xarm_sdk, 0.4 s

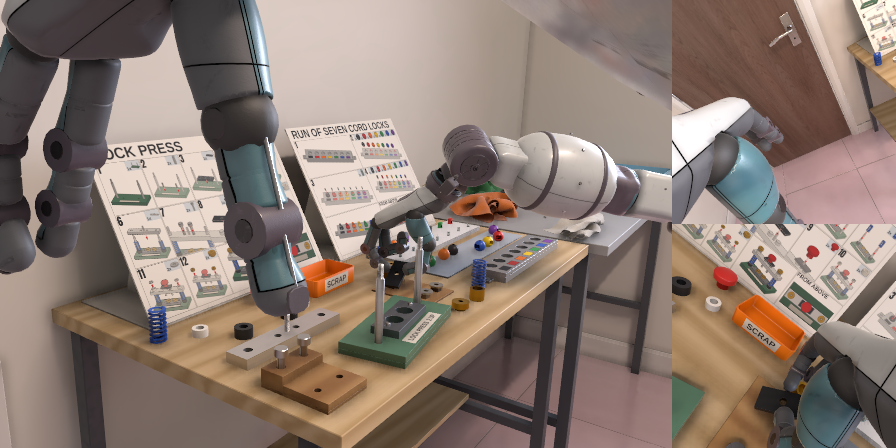R 795 -374 28, -1 0 -100, 100 -1 -1, 12, tips 24 35 133, 26 79 136, 9 56 79. L 598 428 306, 0 0 -100, -100 0 0, 119, tips 22 14 152, 30 -130 154, 6 -130 154. Base. Camera 396 625 387, 45 -86 -24, -88 -47 2
right.set_servo_cartesian([795.3, -374.3, 28.3, -179.6, 0.1, 89.4])
right.set_gripper_position(87)
right.move_thumb(24.3, 35.0, 133.2)
right.move_index(26.3, 79.4, 135.6)
right.move_middle(8.7, 55.6, 79.3)
left.set_servo_cartesian([598.1, 427.9, 306.5, 180.0, 0.0, -90.0])
left.set_gripper_position(850)
left.move_thumb(21.5, 13.6, 151.9)
left.move_index(29.9, -129.6, 153.6)
left.move_middle(5.8, -130.2, 154.5)
base.move(0.0, 0.0, 0.0)

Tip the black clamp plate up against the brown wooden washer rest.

right.set_servo_cartesian([796.1, -377.2, 23.8, -180.1, 0.0, 90.5])
right.set_gripper_position(0)
right.move_thumb(24.6, 39.9, 131.1)
right.move_index(27.0, 74.5, 133.4)
right.move_middle(8.6, 55.8, 79.3)
left.set_servo_cartesian([598.1, 428.3, 306.3, 179.9, 0.0, -89.9])
base.move(0.2, 0.0, 0.0)
